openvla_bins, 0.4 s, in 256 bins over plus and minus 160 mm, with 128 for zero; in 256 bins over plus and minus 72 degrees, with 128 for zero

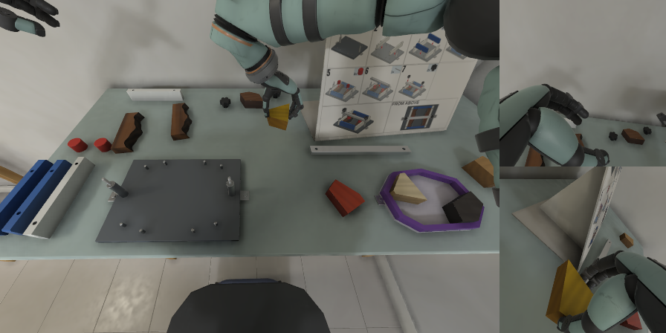R 73 -135 427, -2 56 83, 100 -2 3, 45, tips 12 11 104, 18 70 105, 3 67 105. L -250 -176 199, 76 9 65, 36 77 -53, 45, tips 13 -10 104, 17 -68 105, 3 -69 105. Base. Camera 367, 1 -57 -82

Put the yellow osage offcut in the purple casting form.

151 153 89 127 158 171 94 128 128 128 128 128 128 128 128 128 128 128 128 128 128 128 143 128 128 128 128 128 128 128 128 128 128 128 128
